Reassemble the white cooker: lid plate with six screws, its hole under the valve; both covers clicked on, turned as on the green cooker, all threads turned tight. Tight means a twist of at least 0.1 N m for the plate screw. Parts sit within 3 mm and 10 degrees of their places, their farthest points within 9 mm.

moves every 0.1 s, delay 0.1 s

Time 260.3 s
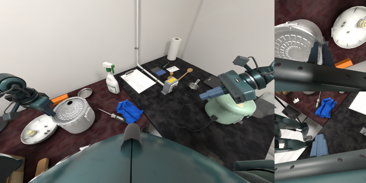C547 R563574313430571510514501599000e630536239 L386607313500600500402500520012e361543243 E498547

L500500500500496500500
L500500500500476500500
L500500500500456500500
L500500500501447500500e499497500
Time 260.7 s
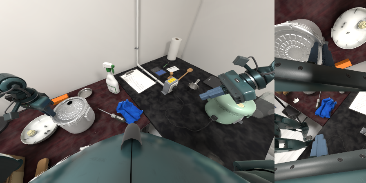C547 R563574313430571510514501599000e630536239 L386607313500600500400500507012e361543243 E498547

L500500500501445500500
L500500500501444500500
L500500500500443500500
L500500500500444500500
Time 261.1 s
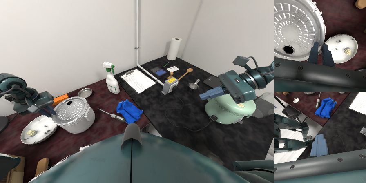C547 R563574313430571510514501599000e630536238 L386607313500600500427500432012e361542243 E498547

L500500500501445500500
L500500500501444500500
L500500500501444500500
L500500500501444500500
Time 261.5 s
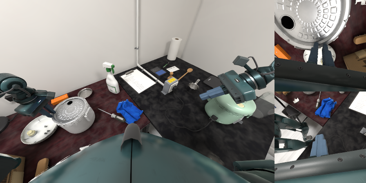C547 R563574313430571510514501599000e630536239 L386607313500600500501500400012e361543243 E498547

L500500500501444500500
L500500500501444500500
L500500500501444500500
L500500500501445500500
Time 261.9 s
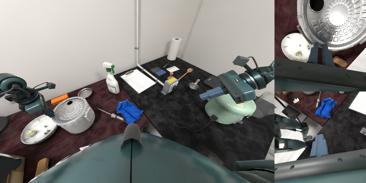C547 R563574313430571510514501599000e630536239 L386607313500600500575500434012e361543243 E498547

L500500500501445500500
L500500500501444500500
L500500500500444500500
L500500500500444500500
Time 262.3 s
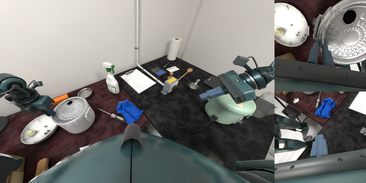C547 R563574313430571510514501599000e630536239 L386607313500600500599500511012e361543243 E498547

L500500500501444500500
L500500500501445500500
L500500500501444500500
L500500500501443500500
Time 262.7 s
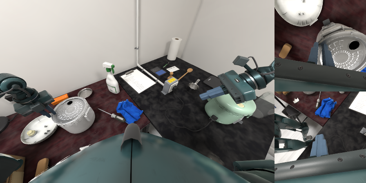C547 R563574313430571510514501599000e630536239 L386607313500600500558500581012e361543243 E498547

L500500500501444500500
L500500500500444500500
L500500500500444500500
L500500500501444500500e499496502
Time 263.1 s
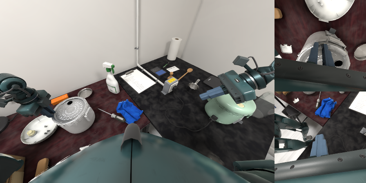C547 R563574313430571510514501599000e630536239 L386607313500600500478500598012e361543243 E498547

L500500500501448500500
L500500501501468500500
L500501500500488500500
hold
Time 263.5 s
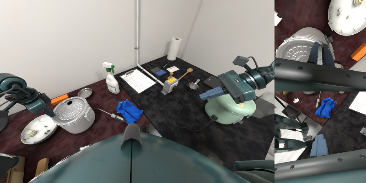C547 R563574313430571510514501599000e630536239 L386607313500600500421500561012e361542243 E498547

hold
L500500500500501500488
L500500499
hold
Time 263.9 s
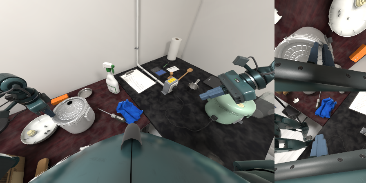C547 R563574313430571510514501599000e630536239 L386607313500600500420500560010e361542243 E498547

L500499499
L500499499500503500500
L500499499499523500500
L500500499499544500500
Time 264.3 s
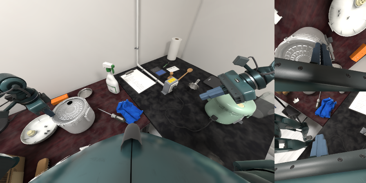C547 R563574313430571510514501599000e630536238 L386607313500600501421499561004e361542243 E498547

L500500500499554500500
L500500500499555500500
L500499499499556500500
L500499499499556500500
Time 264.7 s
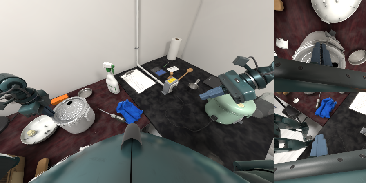C547 R563574313430571510514501599000e630536238 L386607313500600500482500598004e361542243 E498547

L500500499499556500500
L501500500499557500500
L500500499499556500500
L500500499499556500500
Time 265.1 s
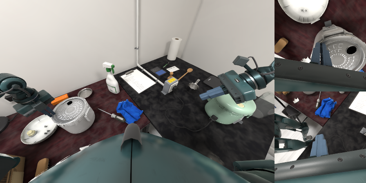C547 R563574313430571510514501599000e630536238 L386607313500600500561500579004e361542243 E498547

L500499499499556500500
L500499499500556500500
L500499499500556500500
L500499499499556501500
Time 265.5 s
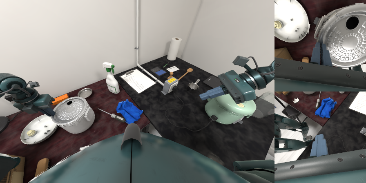C547 R563574313430571510514501599000e630536238 L387607313501600500600499507004e361542243 E498547

L500499500499557501500
L500499500500556500500
L500499500500557500500
L499499500499556501500
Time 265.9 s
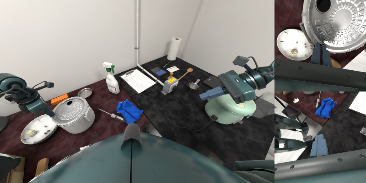C547 R563574313430571510514501599000e630536238 L387607313501600500572500431004e361542243 E498547

L499499500499556501500
L499500500500556500500
L500500500500556500500
L500499500499556500500
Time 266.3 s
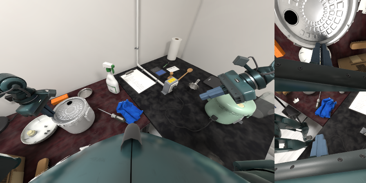C547 R563574313430571510514501599000e630536239 L386607313500600500497500400004e361542243 E498547

L500499500499556500500
L500500500500556500500
L500500500500556500500
L500500500499556500500
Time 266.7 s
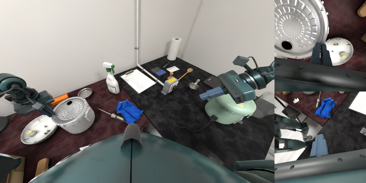C547 R563574313430571510514501599000e630536238 L386607313500600500423500436004e361542243 E498547

L500500500499556500500
L500499500499552500500
L500499500500533500500
L500500500500512500500
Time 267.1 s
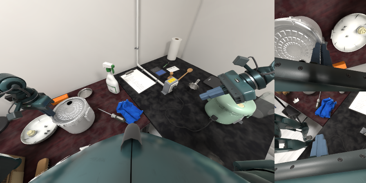C547 R563574313430571510514501599000e630536238 L386607313500600500401500512004e361542243 E498547

hold
hold
L500499500500500501510
L500499500500500501509
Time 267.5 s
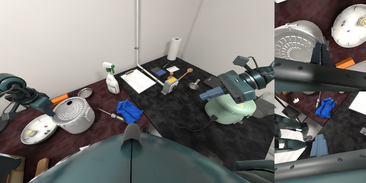C547 R563574313430571510514501599000e630536238 L386607313500600500403500522004e361542243 E498547

L500500500
hold
L500500500500496500500
L500499500500477500500
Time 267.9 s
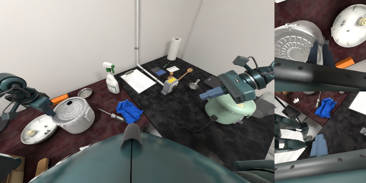C547 R563574313430571510514501599000e630536239 L386607313500600500403500522013e361543243 E498547

L500499500501456500500
L500499500501447500500
L500498500501446500500
L500497500501445499500
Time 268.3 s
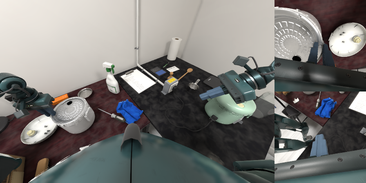C547 R563574313430571510514501599000e630536239 L386606313499600500405499468013e361543243 E498547

L500497500501445500500
L500498500501445500500
L501499500501445500500
L500498500500444500500
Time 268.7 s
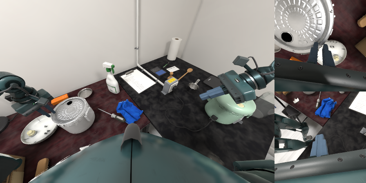C547 R563574313430571510514501599000e630536239 L386605313500600500458500409013e361542243 E498547

L500498500500445499500
L500498500501445500500
L500498500501445500500
L500498500501445500500
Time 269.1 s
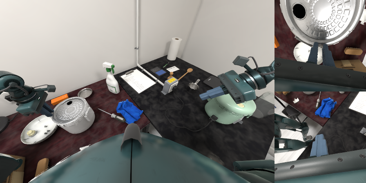C547 R563574313430571510514501599000e630536238 L387605313500600500539500408013e361542243 E498547

L499496501501447500500
L497488504502460499500
L495482509504474498500
L492486514505481499500
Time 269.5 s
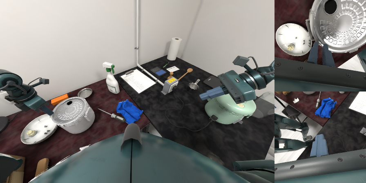C547 R563574313430571510514501599000e630536238 L386602314500600501591500458013e361542243 E498547

L490494518505482500500e499501506
L488500522505483500500
L486502524505483500500
L484503525505483500500
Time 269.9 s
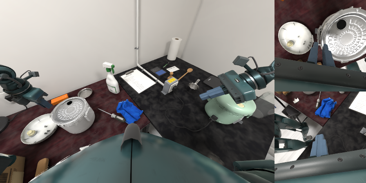C547 R563574313430571510514501599000e630536238 L382598321500600509599501485013e361542245 E498547

L484503526505483500500
L484503525505483500500
L484504525505482501500
L484506525505482502500
